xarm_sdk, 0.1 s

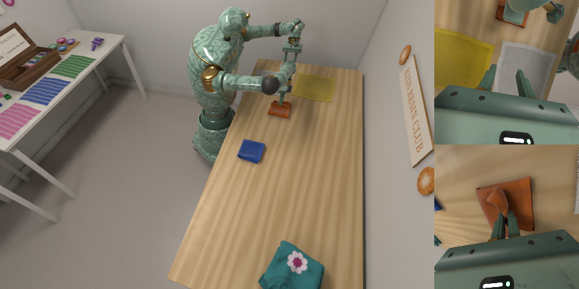R 470 -55 846, 0 -40 -92, 4 92 -40, 7. L 464 157 982, 0 -34 -94, -100 -1 0, 43. Base. Camera 546 -1183 1894, -27 54 -80, 94 34 -8
right.set_servo_cartesian([470.1, -55.2, 846.4, -156.7, 0.7, 177.7])
right.set_gripper_position(57)
left.set_servo_cartesian([464.4, 157.4, 982.1, 180.0, -20.0, -89.7])
left.set_gripper_position(330)
base.move(0.0, 0.0, 0.0)

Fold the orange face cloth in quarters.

right.set_servo_cartesian([470.1, -52.4, 836.6, -156.0, 0.8, 177.8])
right.set_gripper_position(41)
left.set_servo_cartesian([464.1, 160.1, 982.0, 180.0, -19.9, -89.7])
